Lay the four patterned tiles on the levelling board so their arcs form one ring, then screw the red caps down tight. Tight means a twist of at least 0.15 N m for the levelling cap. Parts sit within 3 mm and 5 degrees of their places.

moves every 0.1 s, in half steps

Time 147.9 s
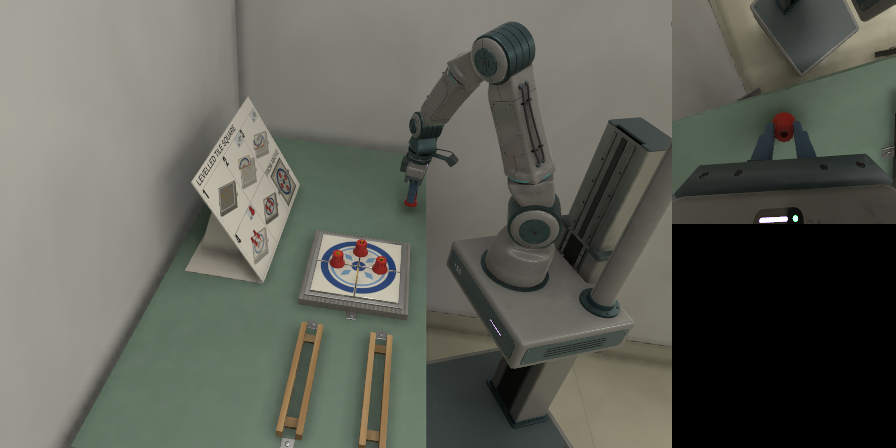C538 R567723559500600500468500405026e587597506

R488412473500468500500
R477434453500442500500
R468464437500420500500
R462488429500410500500
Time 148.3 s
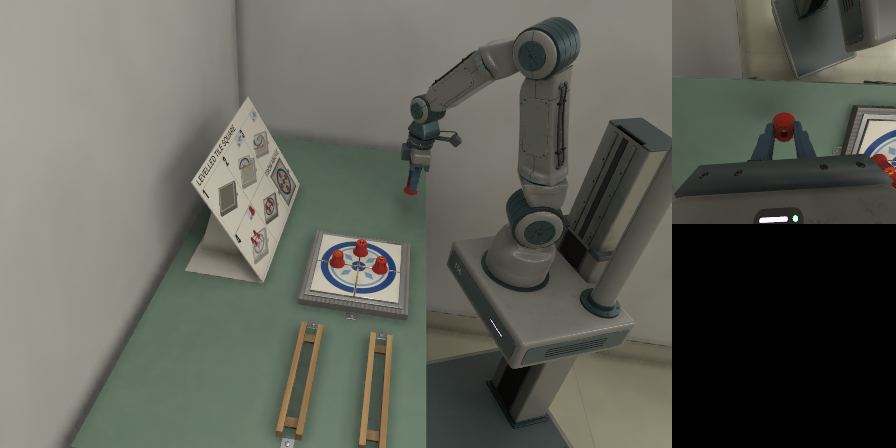C538 R562709550500600501507501400026e603591499

R462498427498410499500
R462502427498410499500
R462504427500410500500
R462504427500410500500
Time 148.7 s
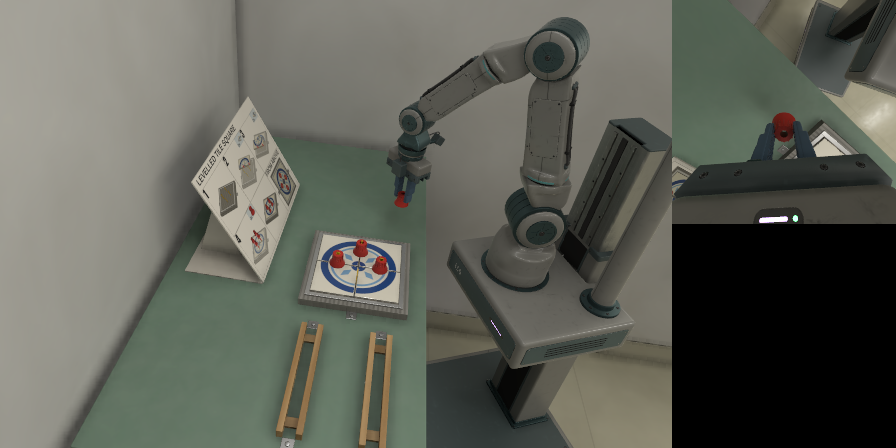C538 R554709534500600500568500427026e606590496

R464502428500410500500
R464502428500408500500
R464502428500408500500
R462504427500410500500
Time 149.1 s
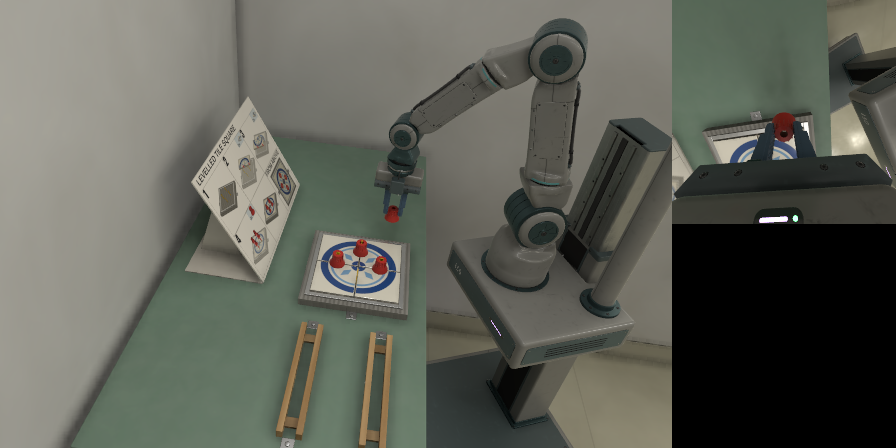C538 R547710519500600501599500487026e605590494

R462504427500410500500
R464502430500410500500
R464502430498410499500
R464502428498410499500
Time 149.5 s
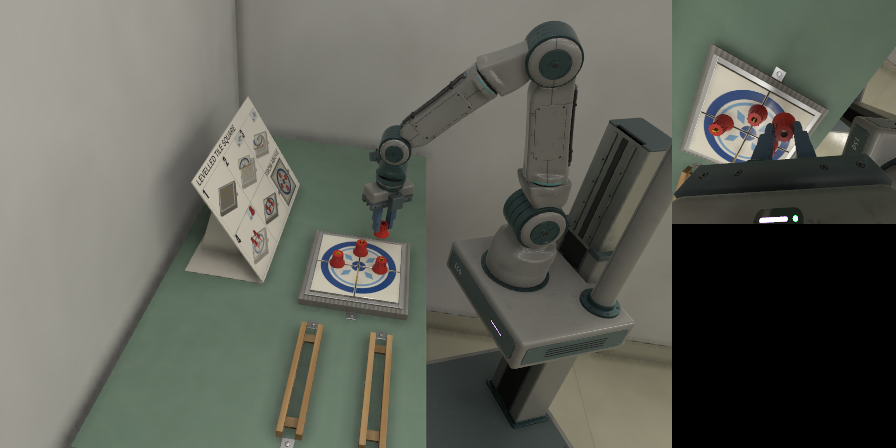C538 R539711503501600500586499552026e601591491

R462502427500408500500
R464504428499408502500
R466504430499414502500
R471502445500430500500e476506482
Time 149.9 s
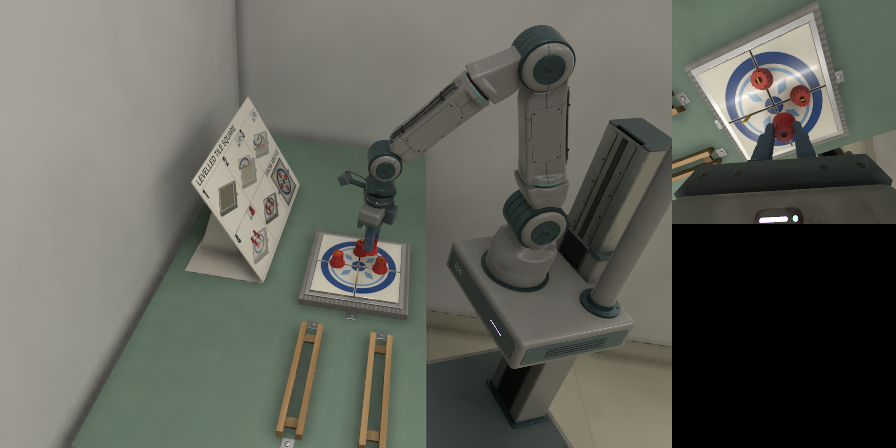C538 R531711488500600500535500594026e596592488

R479500460500448500500
R483502467498458499500
R484502470500460500500e483506522
R483502467500460500500e477508545
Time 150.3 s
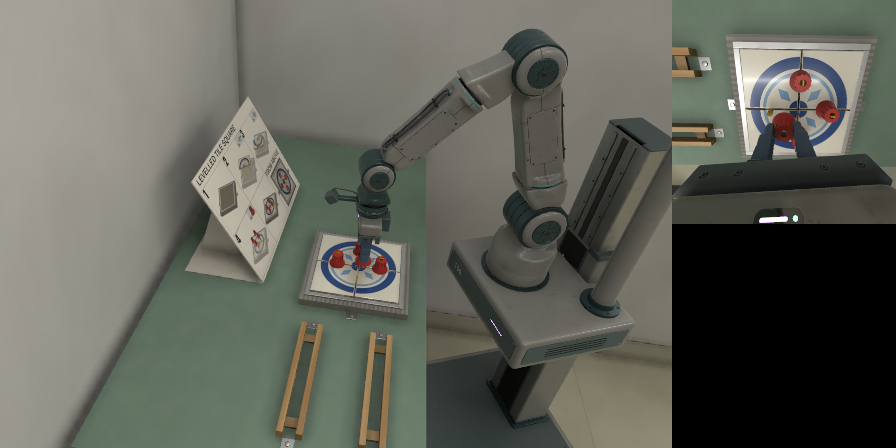C538 R527712479500600501499499600026e592593488

R482500469500460500500e475510553
R487500475498470499500e479508540
R494500486497486501500e492504518
Re499500504
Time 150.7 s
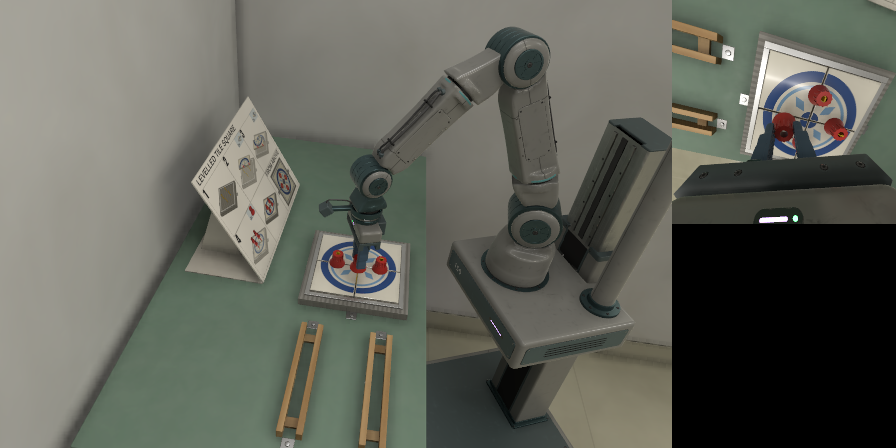C538 R525712475500600500478500598026e588595496

hold
hold
R500508500
R500520500
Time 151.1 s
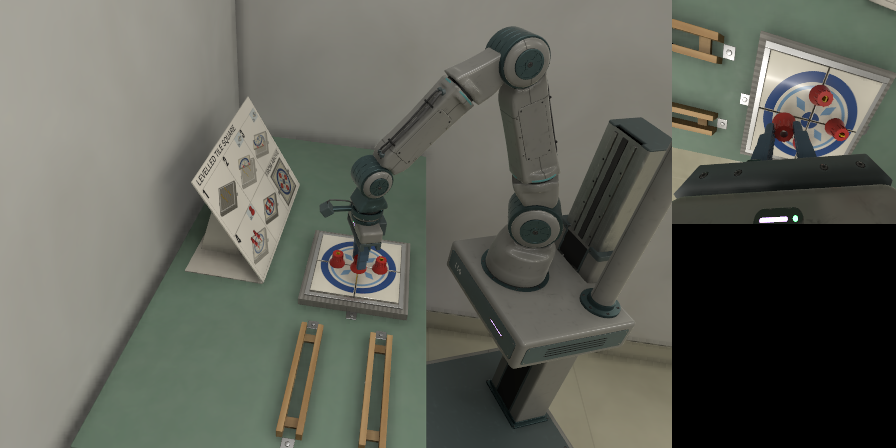C538 R525712475500600500478500598026e587595496

R498528499e476512509
R498530499
R500526500
R502520501
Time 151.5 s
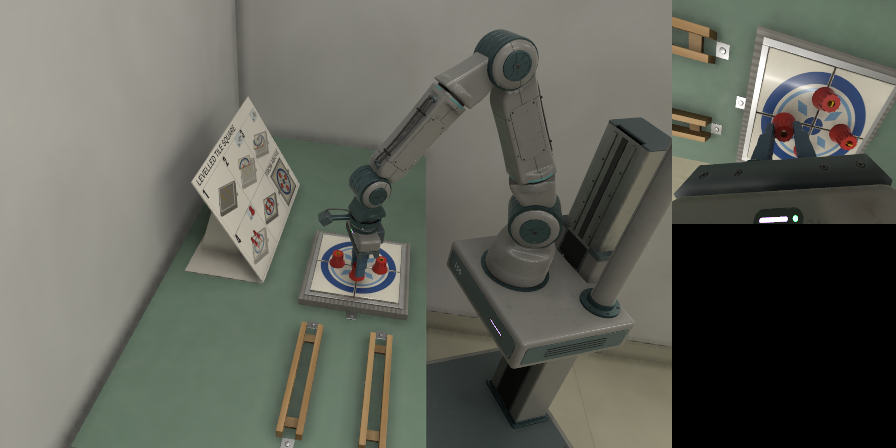C538 R525718475500600500478500598026e583597497

R500512500
R500508500
R500506500500528500500
R500504500500572500500
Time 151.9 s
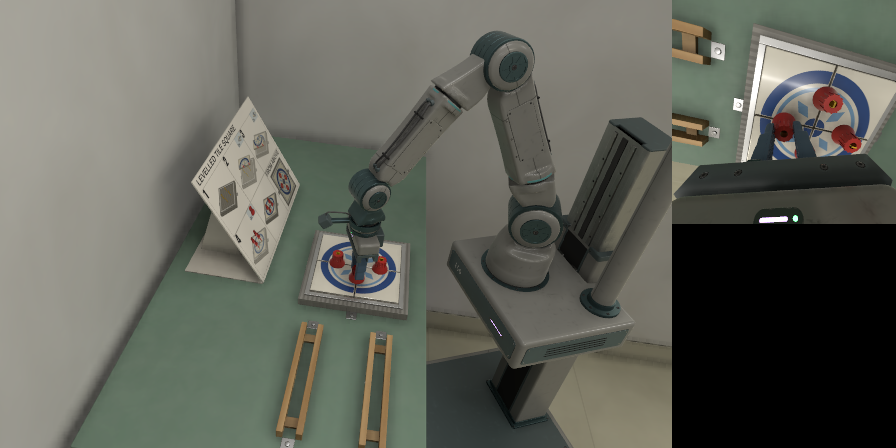C538 R525720475500600500486500599026e581598497

R500504500500602500500
R500504500500614500500
R500504500500614500500
R500504500500614500500
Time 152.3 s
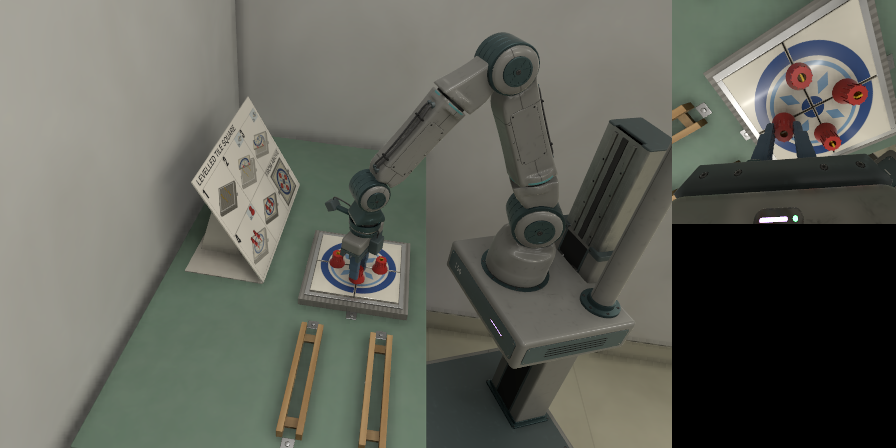C538 R525720475500600500560500580026e582597492

R501502498498614499500
R501502498498614499500
R501502498498614499500
R500502500497614501500
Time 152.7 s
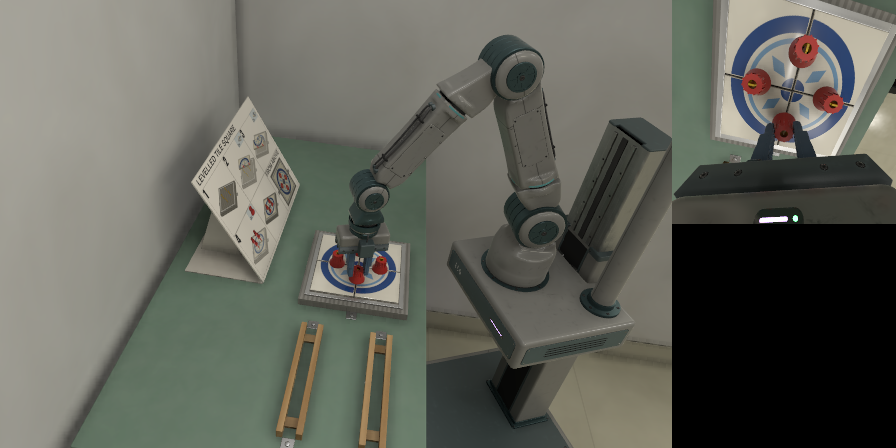C538 R525720475500600500600500509026e583597487

R500500500499614502500
R498500499499614502500
R498500499499612502500
R498500499499612502500
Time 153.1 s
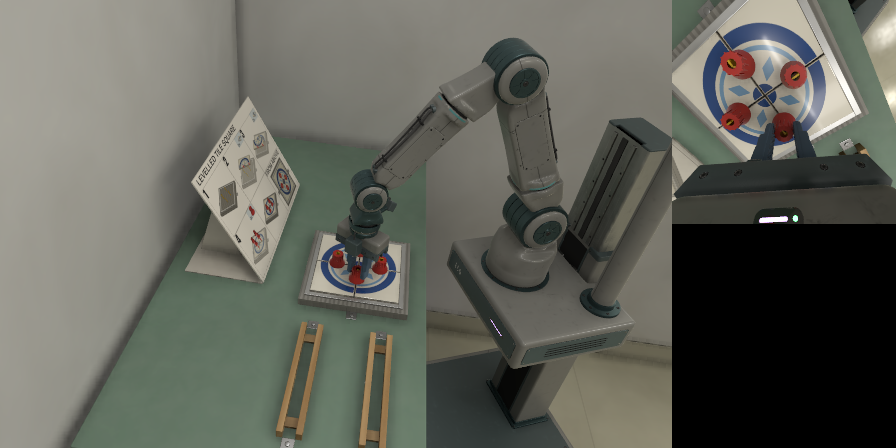C538 R525720475501600500573500432026e584597483

R498500499499612502500
R498500499499612502500
R498500499499612502500
R498500499499612502500
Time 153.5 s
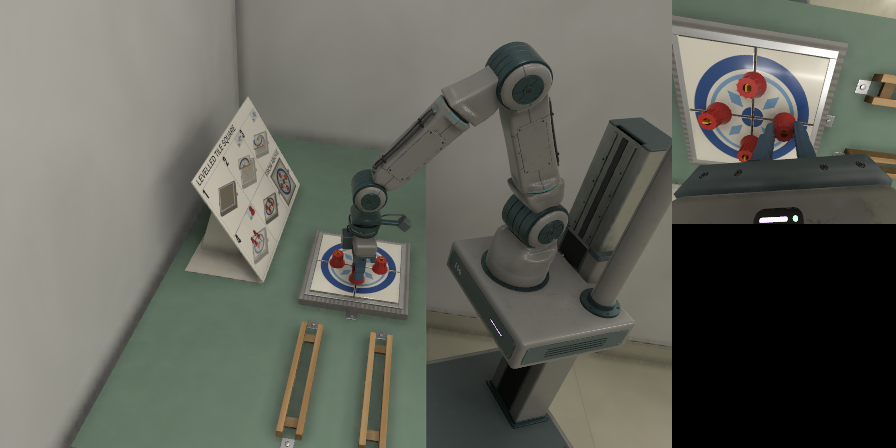C538 R525721475501600500499500400026e584597478

R498500499499612502500
R498500499499612502500
R498500499499612502500
R500500500499612502500
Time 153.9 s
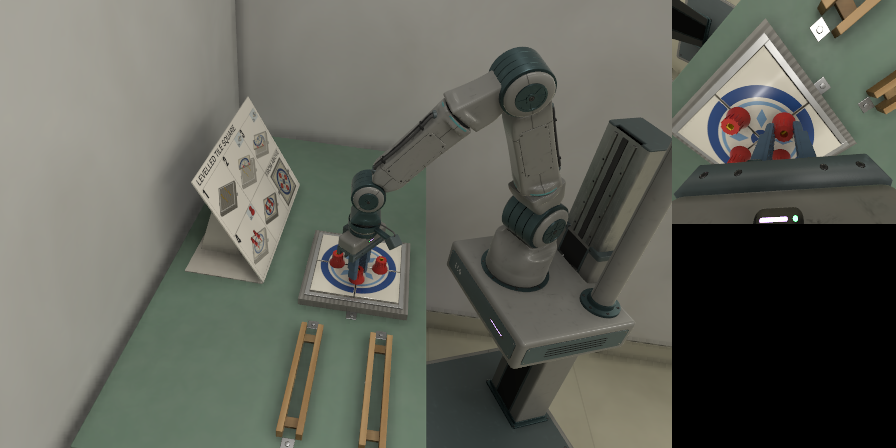C538 R525721475501600500425501434026e585598473

R500500500499612502500e506506466
R500500500499612502500
R499500502501612503500
R499500502501612503500
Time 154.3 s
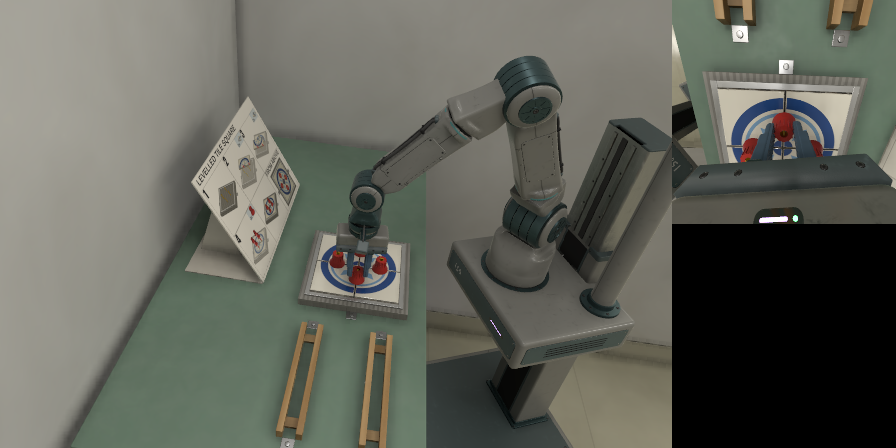C538 R525721475501600500401501511026e586599466

R499500502501612503500
R499500502501612503500
R500500500501612503500
R500500500501612503500
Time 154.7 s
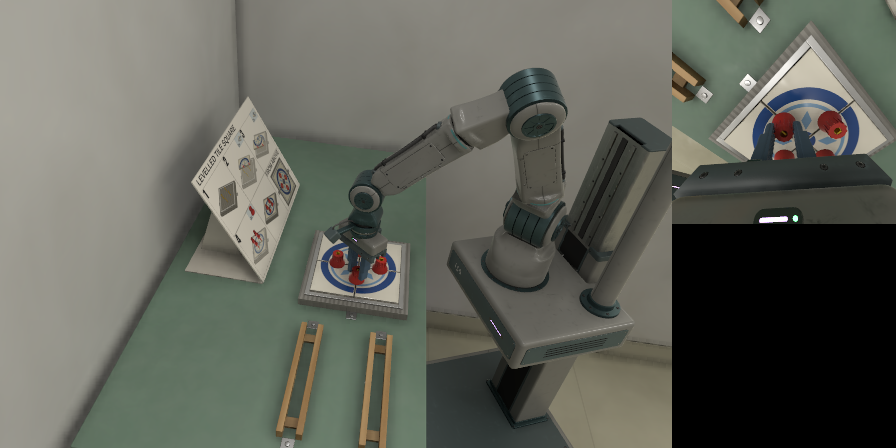C538 R525721475500600500442500581026e586602458

R500500500501612503500
R500500500501612503500
R500500500501582503500
R500498500501538503500
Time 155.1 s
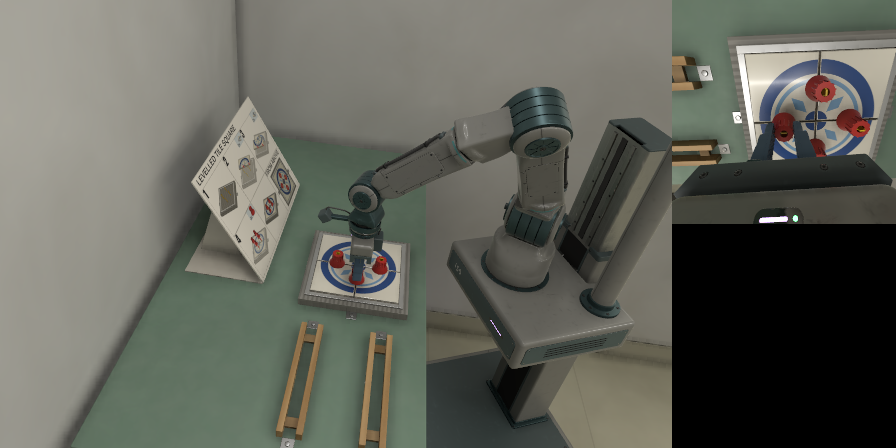C538 R524721475500600500513500599026e587605449

hold
hold
R500500500501454498512
R500500500501408498500
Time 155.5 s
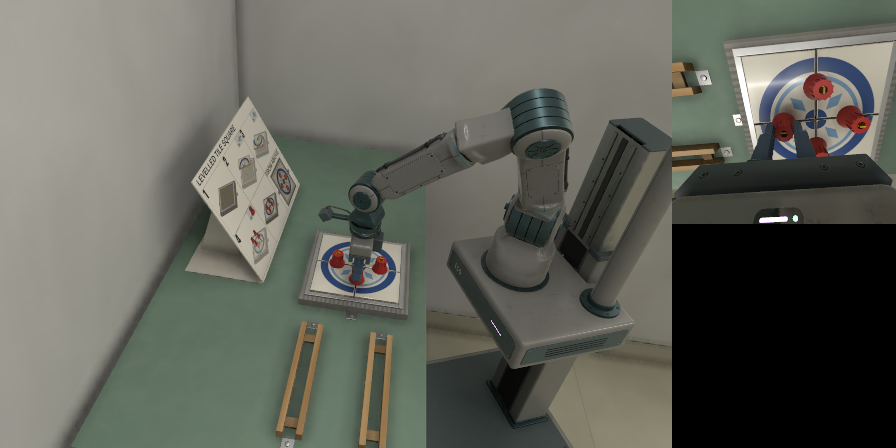C538 R524721475500600500505500600034e587605450

R499500502500390500500
R499498502500390500500
R500498500500390500500
R500500500500388500500
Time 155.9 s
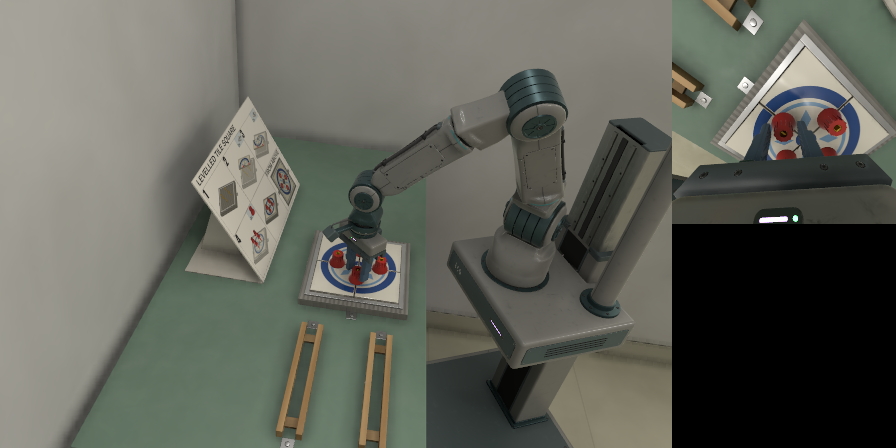C538 R524721475500600500430500572038e586601460

R502500501500388500500
R500500500500390500500
R500500500502390501500
R500500500502390501500
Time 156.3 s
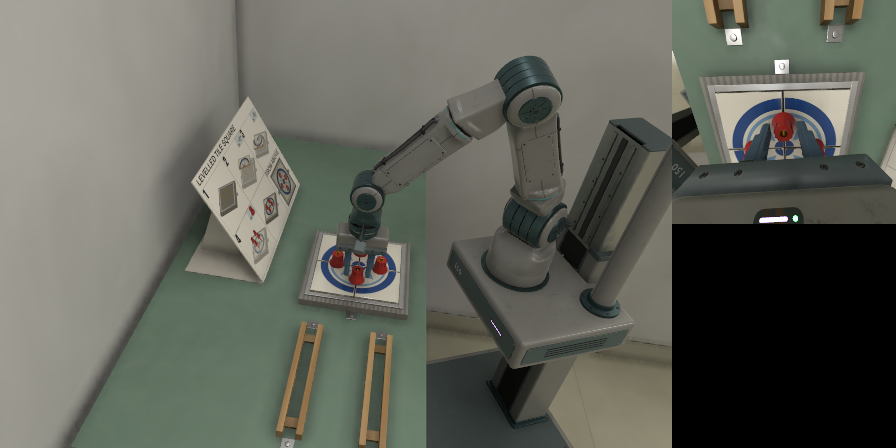C538 R524721475500600500400500497038e585599467

R500500500500390500500
R500500500501390498500
R500498500500390500500
R500500500500390500500
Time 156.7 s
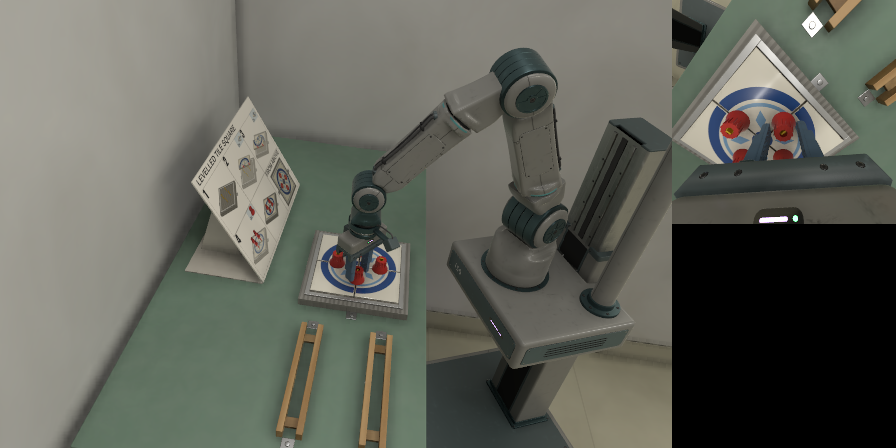C538 R524721475500600500434500425038e585598474

R502500501500388500500
R500500500500388500500
R500500500502390501500
R500500500502390501500
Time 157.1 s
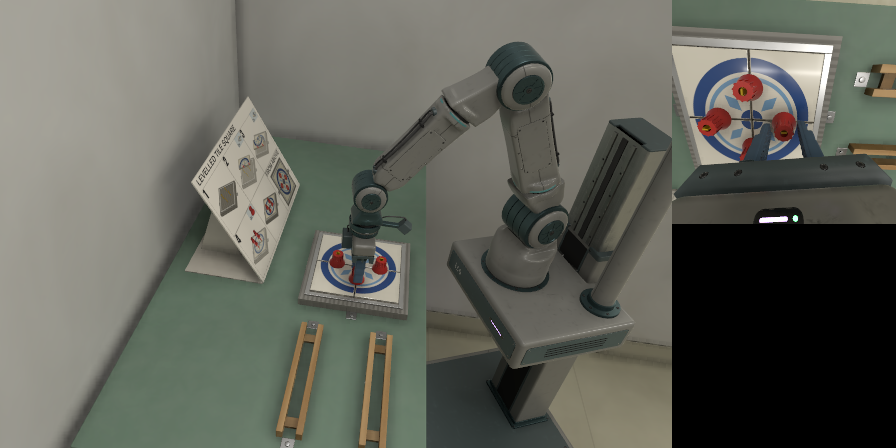C538 R525721475500600500510500401038e584597479

R500500500501390498500
R500500500501390498500
R500500500500390500500
R500500500500388500500
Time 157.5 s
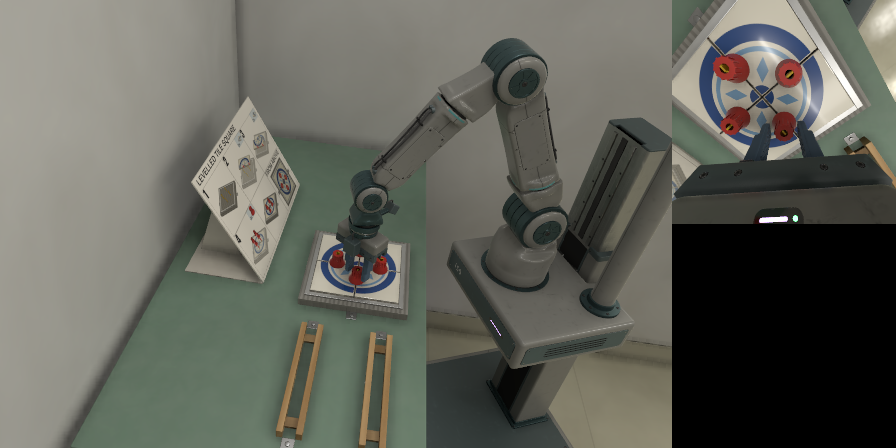C538 R525721475500600500580500440038e583597484

R500500500502388501500
R500500500502390501500
R502500501500390500500
R502500501500390500500
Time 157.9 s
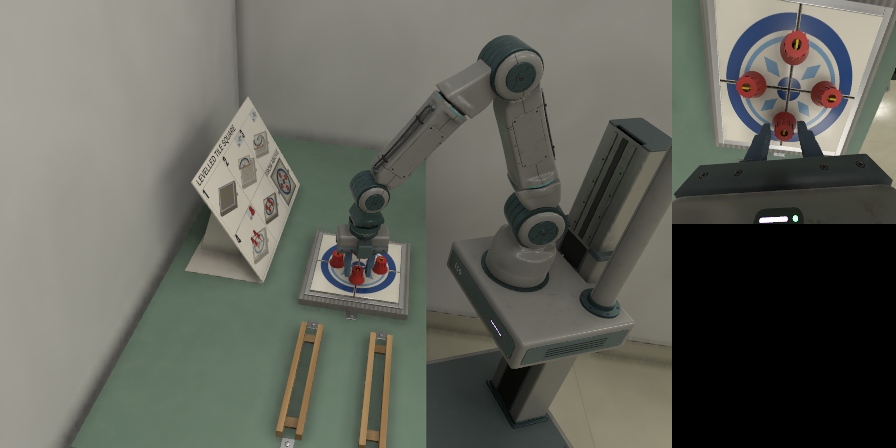C538 R525721475500600500598500518038e582597489

R500500500500390500500
R498500499500388500500e495502515
R500500500502388501500
R500500500502390501500
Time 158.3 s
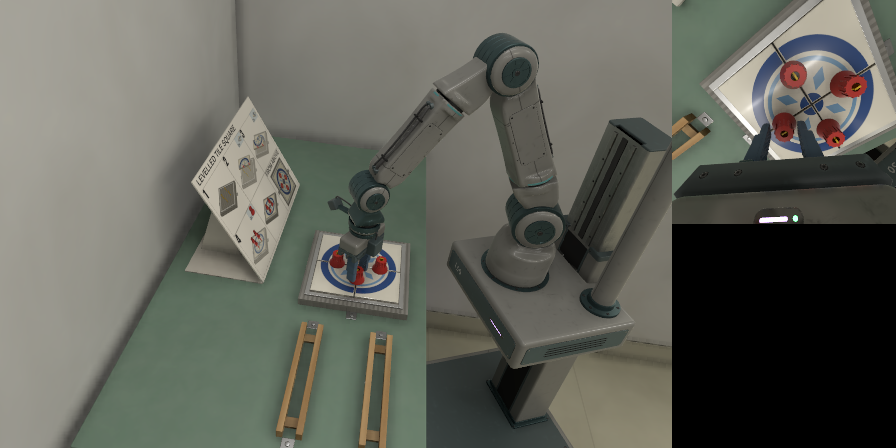C538 R525721475500600500553500585038e582597492

R500500500500390500500
R500500500500396500500
R500500500500426500500
R500500500500468500482e495504522
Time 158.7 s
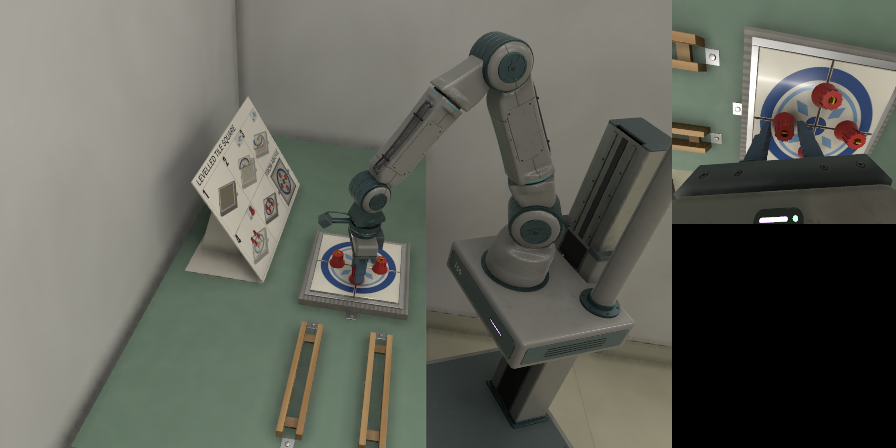C538 R525721475500600500485500599038e581598497

R500500500500530500500
R499500502500584500500
R500500500500610500500
R501500498498614499500
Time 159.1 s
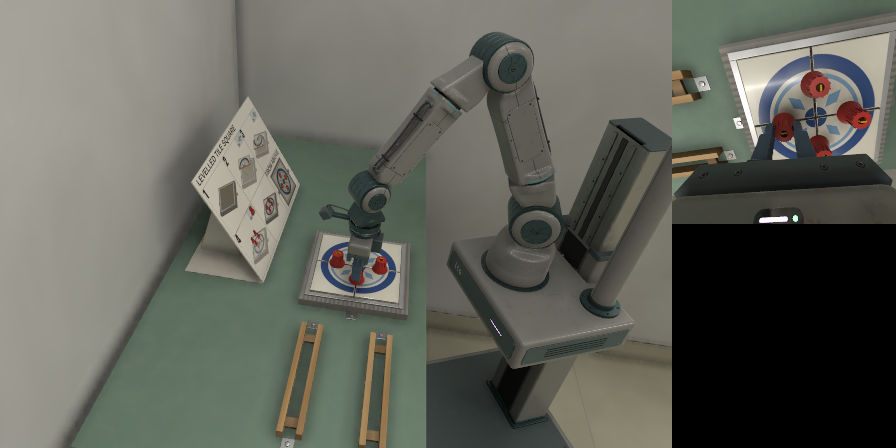C538 R524721475500600500531500595026e581598496

R501500498498612499492
R501500498500612500500
R501500498500612500500
R501500498497612501500
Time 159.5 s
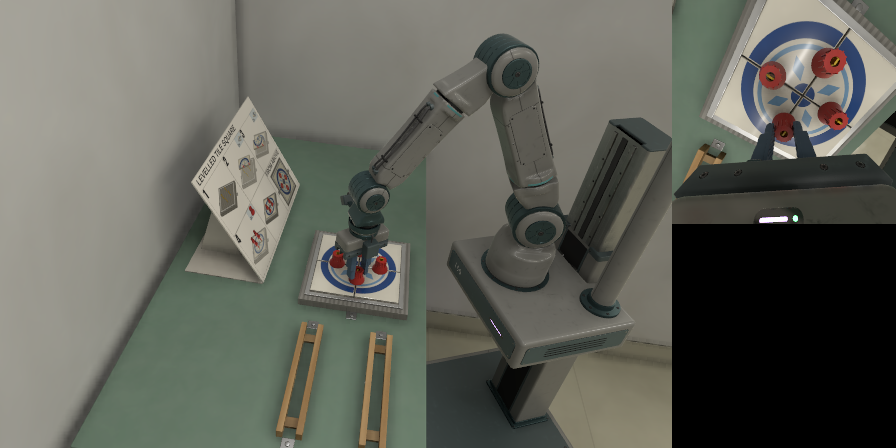C538 R525721475500600501591499541026e582597490

R501500498497612501500
R501500498499612502500
R500500500499614502500
R498500499497614501500
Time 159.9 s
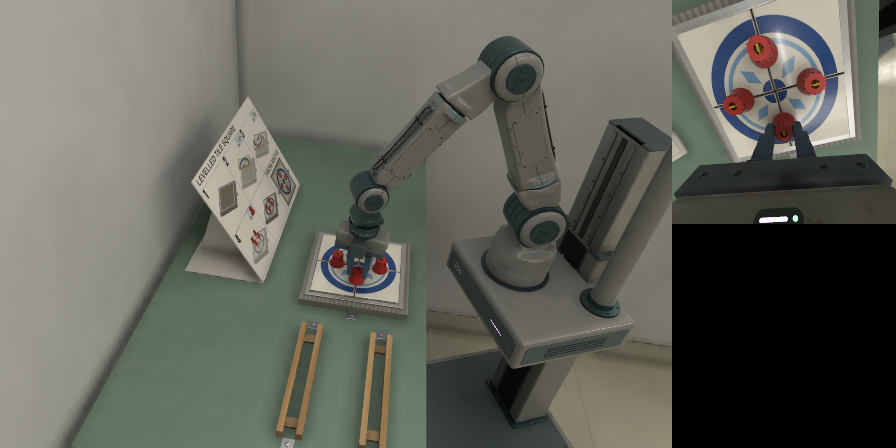C538 R525721475500600500591500459026e583597486

R498500499499612502500
R498500499499612502500
R498500499499612502500
R498500499499612502500
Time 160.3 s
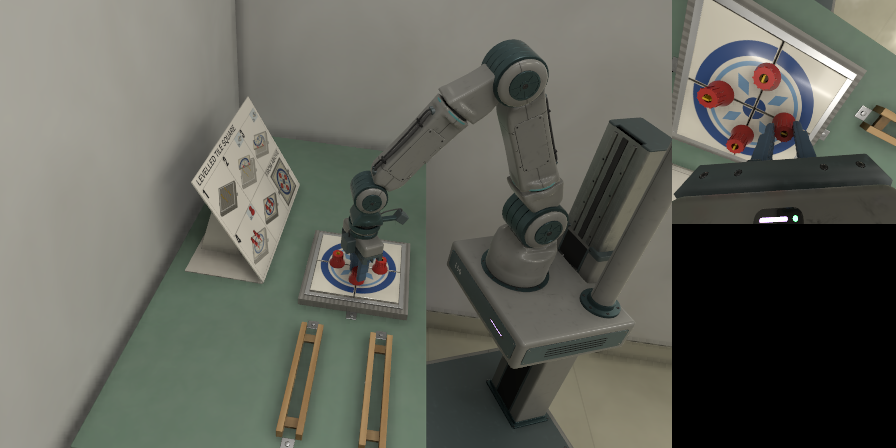C538 R525721475501600500531500405026e583597481

R498500499499612502500
R498500499499612502500
R498500499499612502500
R498500499499612502500
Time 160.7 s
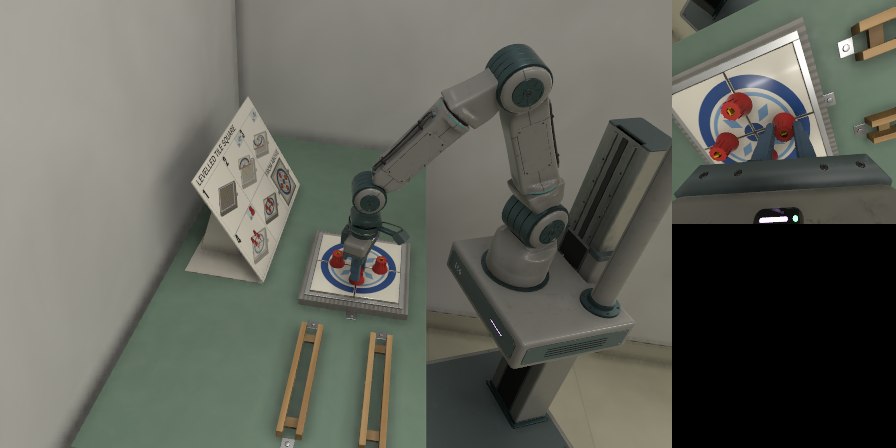C538 R525721475501600500451501413026e584598476

R498500499499612502500
R498500499499612502500
R498500499499612502500
R500500500499612502500
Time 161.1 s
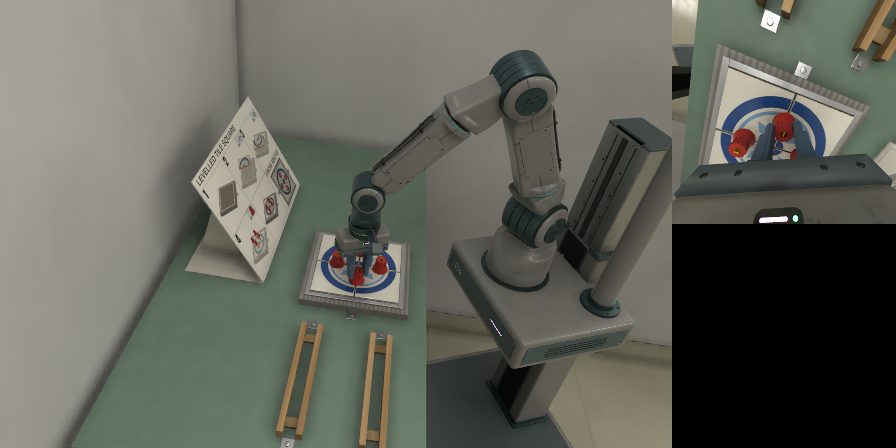C538 R525722475501600500402501478026e584598471

R500500500499612502500
R500500500499612502500
R500500500499612502500
R500500500499612502500
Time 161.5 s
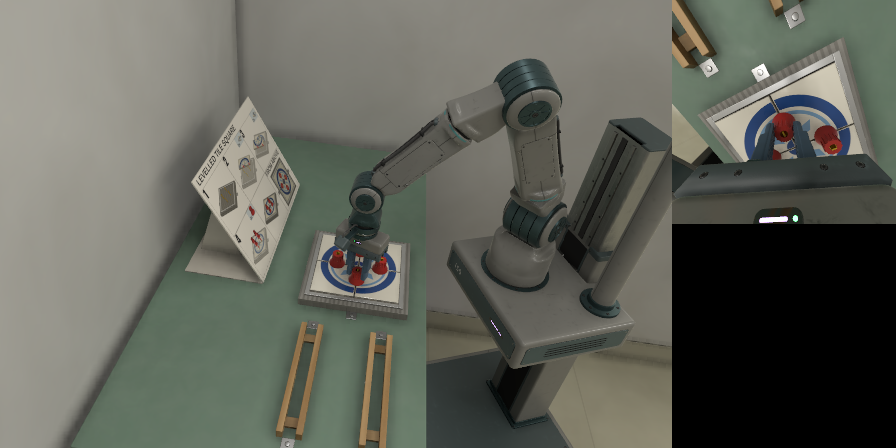C538 R525722475501600500418501558026e585600464

R500500500500612500500e506514456
R500500500500612500500
R500500500502612501500
R500500500500604500500e504520449
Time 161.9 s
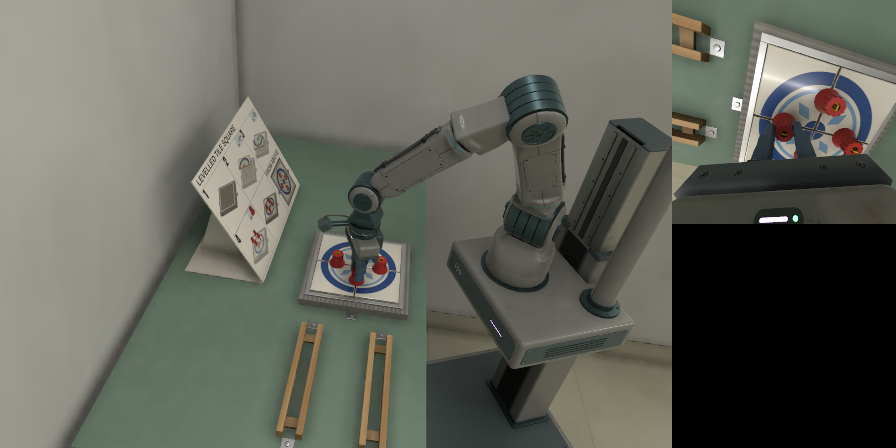C538 R524722475500600500488500599026e586603455

R500500500500566500500
R500498500502524501500
hold
hold
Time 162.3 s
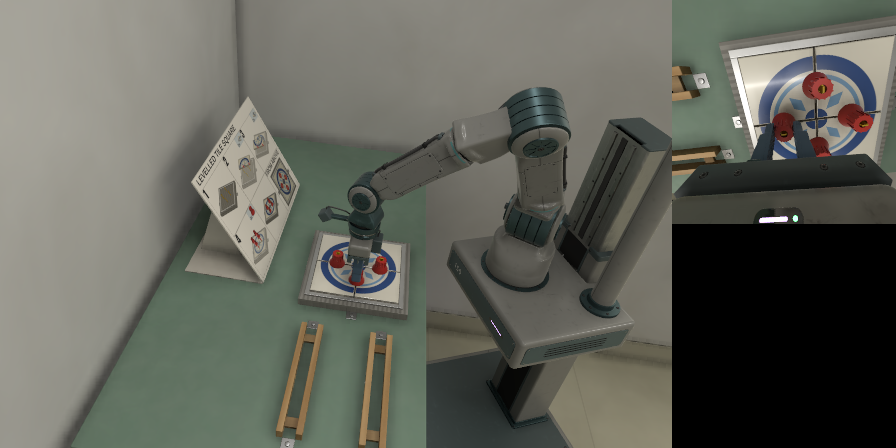C538 R524722475500600500518500598026e586605450

hold
hold
R500500500500454500512
R500500500500408500500
R500498500502390501500
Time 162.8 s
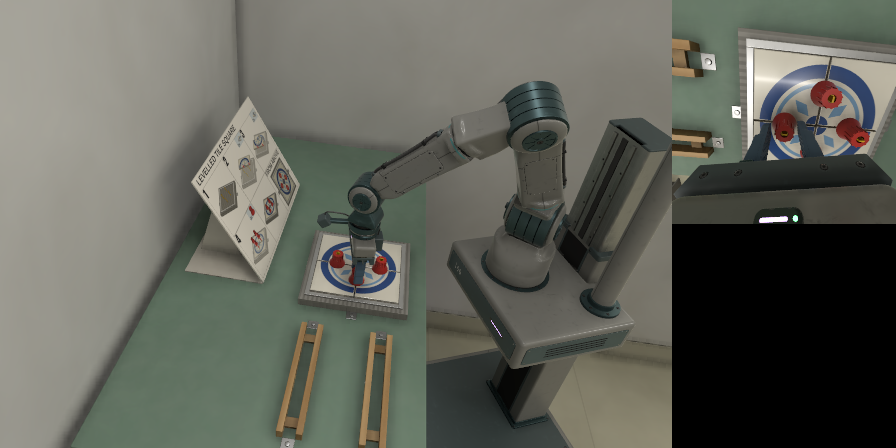C538 R524722475500600500485500599038e586603454

R500498500502390501500
R500500500500390500500
R499500502500388500500
R499500502500388500500
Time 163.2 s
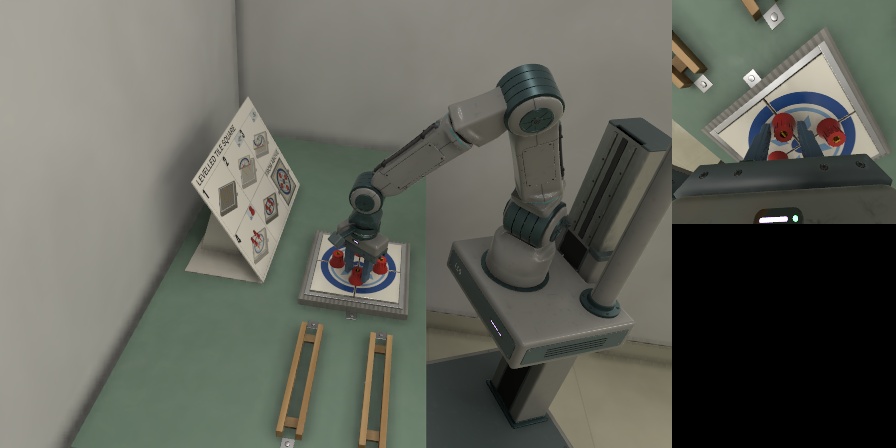C538 R524722475500600500417500556038e585600463

R503500499500390500500
R500500500500390500500
R500498500500390500500
R500500500501390498500
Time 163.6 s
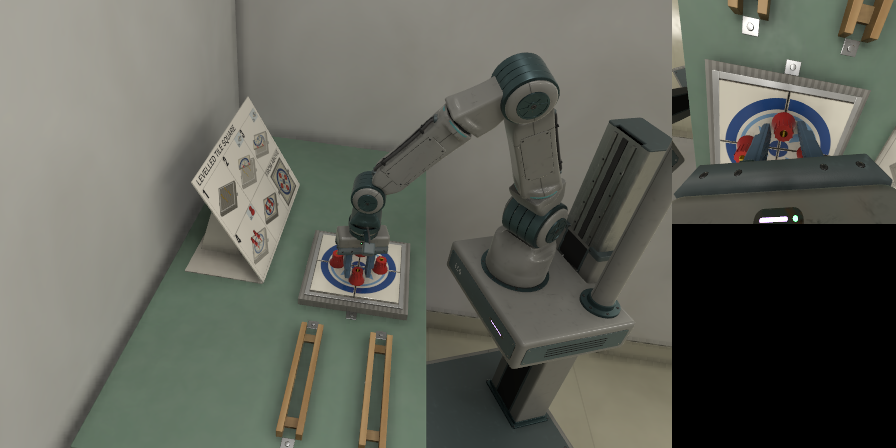C538 R525722475500600500403500477038e585599470

R500500500502390501500
R500500500500390500500
R500500500500390500500
R500500500500390500500
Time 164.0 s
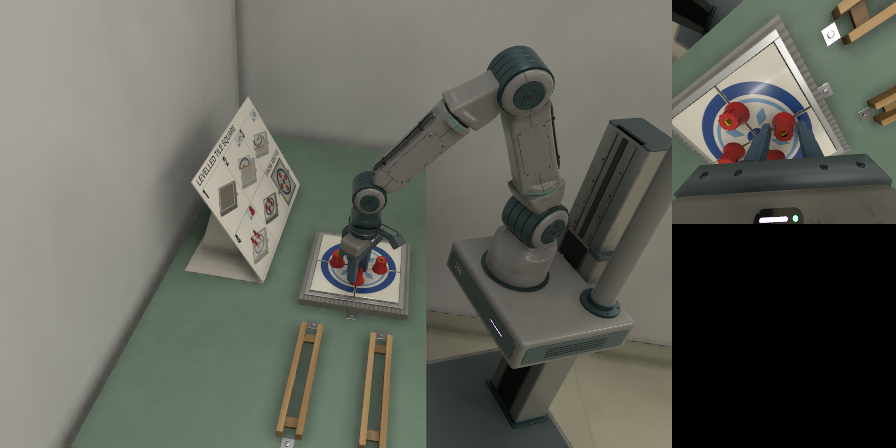C538 R524722475500600500451500413038e584598476

R500500500502388501500
R502500501503388499500
R500500500501390498500
R500500500500390500500
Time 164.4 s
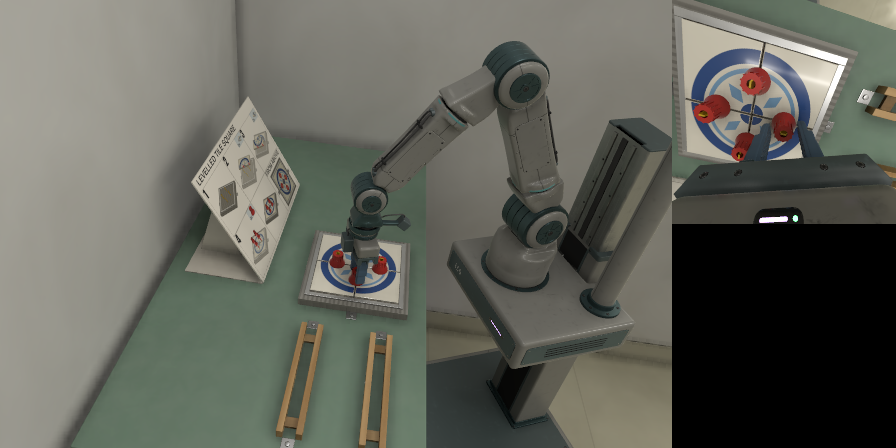C538 R525722475500600500531500405038e583597481

R500498500500390500500
R500498500500390500500
R500500500500390500500
R500502500502388501500
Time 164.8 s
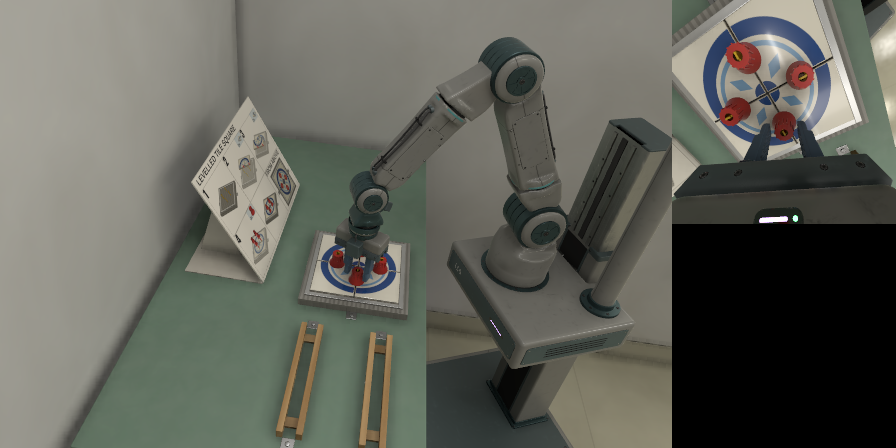C538 R524722475500600500591500458038e582597486

R500500500502388501500
R500500500501390498500
R500500500501390498500
R500500500500390500500
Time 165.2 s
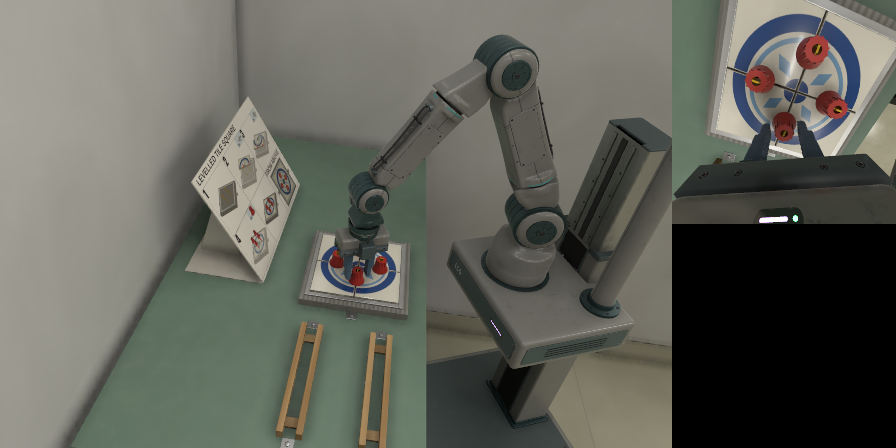C538 R525722475501600500592499538038e581598491

R500500500500390500500
R502500501500390500500
R500500500500388500500e498502518
R500500500500388500500
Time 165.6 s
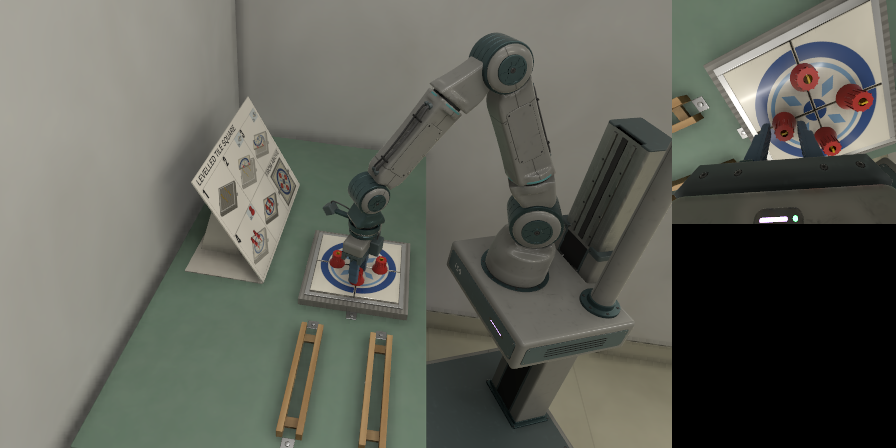C538 R525722475500600500535500594038e581598495

R500500500500396500500
R499500502500426500500
R500500500500468500482
R500500500500532500500
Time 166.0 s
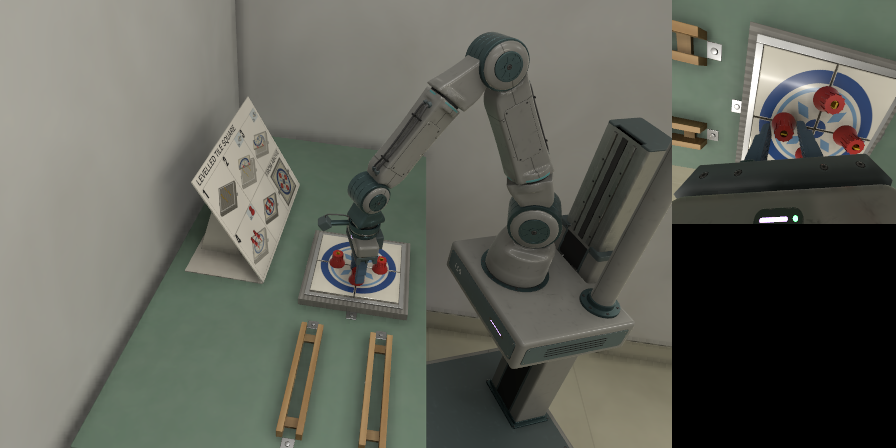C538 R525722475500600500482500598026e580599499

R500500500500584500500
R500500500500608500500
R500500500500612500492
R500500500499614502500
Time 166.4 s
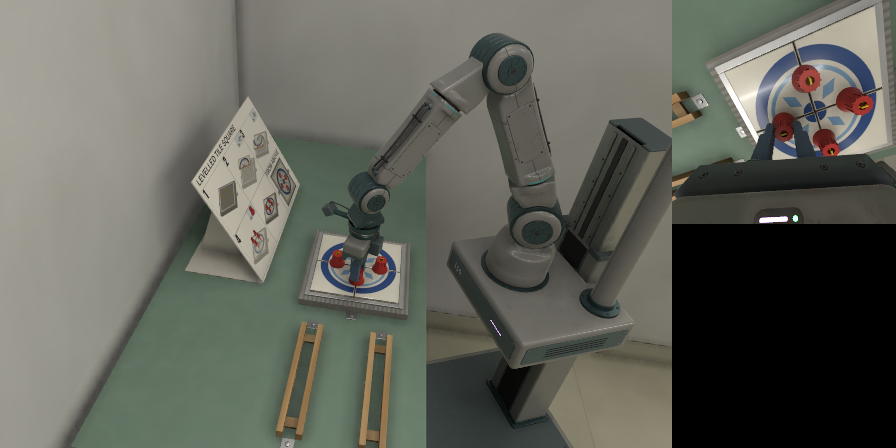C538 R525722475500600500550500587026e581598494

R500500500499612502500
R500500500500612500500
R501500498499612502500
R500500500499612502500
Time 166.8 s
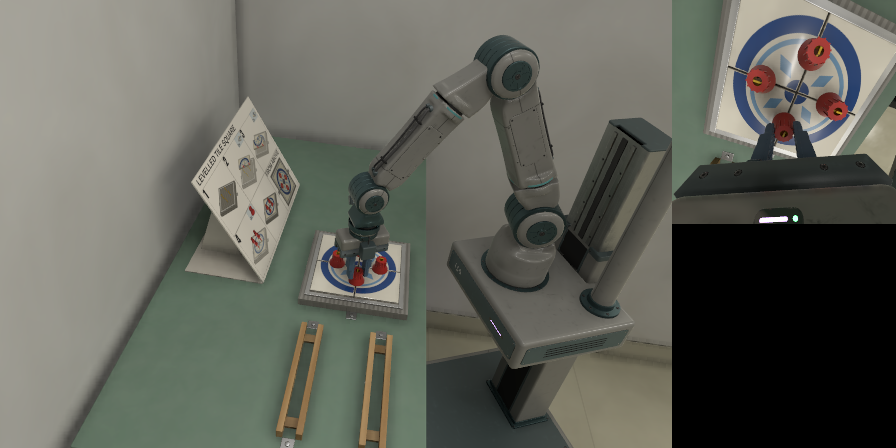C538 R525722475500600501598499521026e582598489

R500500500497612501500
R498500499499612502500
R498500499499612502500
R498500499499612502500
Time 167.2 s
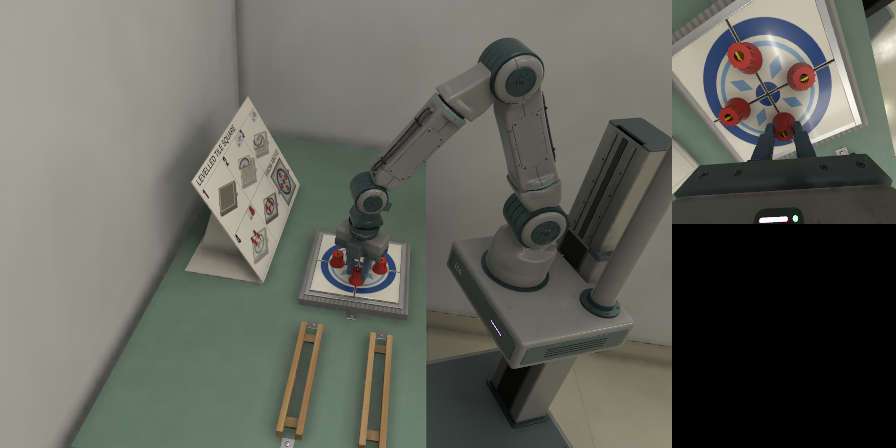C538 R525722475500600500581500442026e582597484

R498500499499612502500
R498500499499612502500
R498500499499612502500
R498500499499614502500
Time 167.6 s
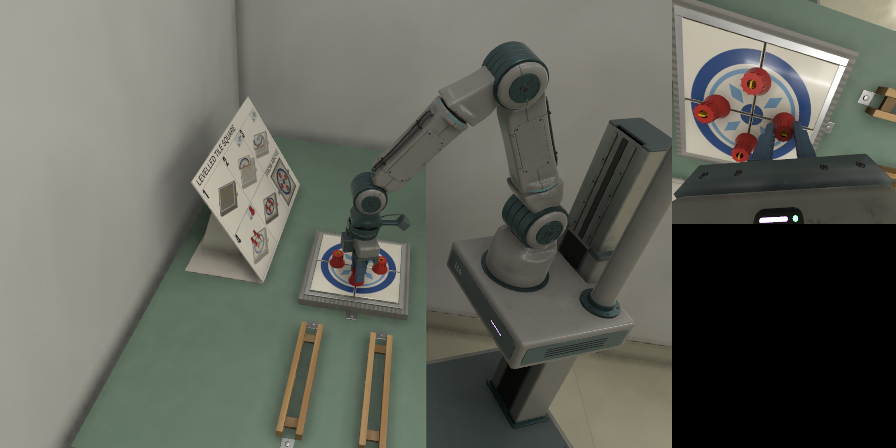C538 R525722475500600500511500401026e583598480

R498500499499614502500
R498500499499612502500
R498500499499612502500
R498500499499612502500
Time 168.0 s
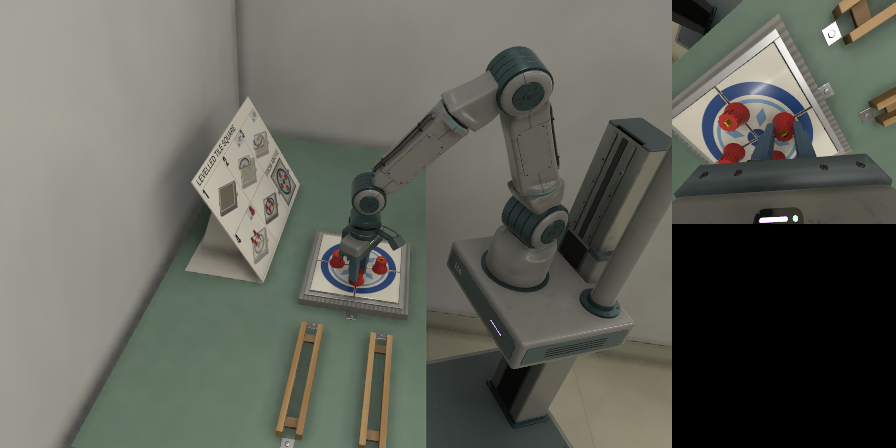C538 R525722475501600500433501425026e584598474

R498500499499612502500
R498500499499612502500
R497500501499612502500
R497500501499612502500
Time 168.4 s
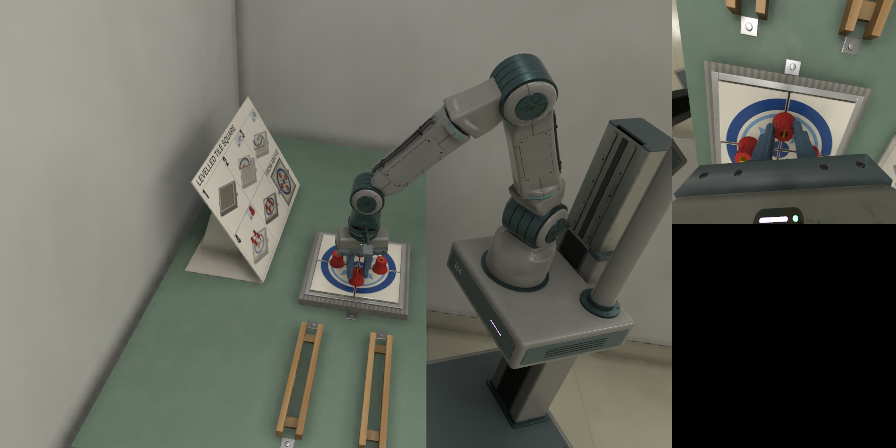C538 R525722475501600500400501499026e584599468

R499500502499612502500
R499500502499612502500
R500500500499612502500
R500500500499612502500
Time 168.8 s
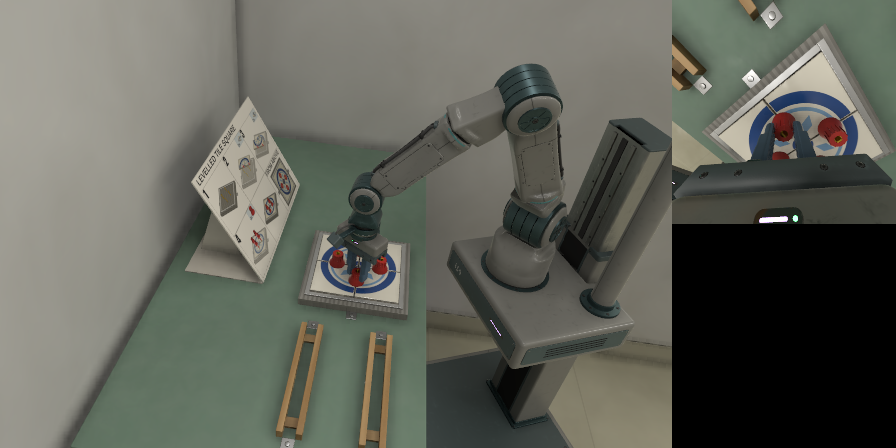C538 R525722475501600500432501573026e585601461

R500500500500612500500
R499500502500614500490
R500500500500606500490e503524444
R500500500500568500490
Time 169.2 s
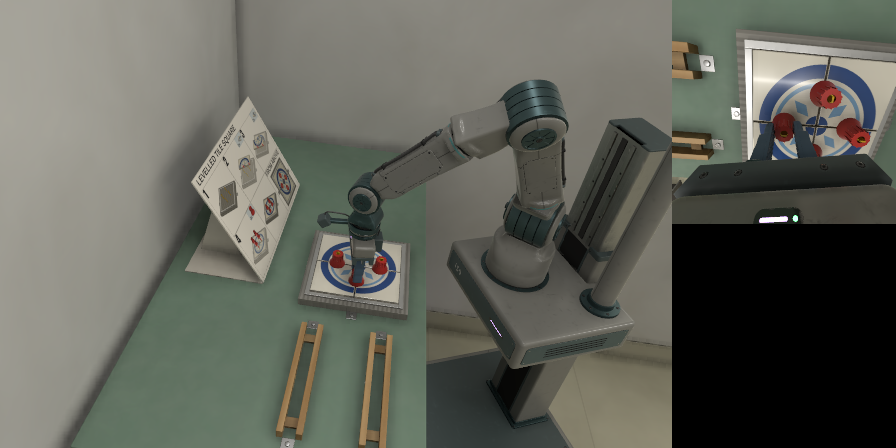C538 R524722475500600500505500600027e586605452

R500500500500528500500
hold
hold
hold
hold
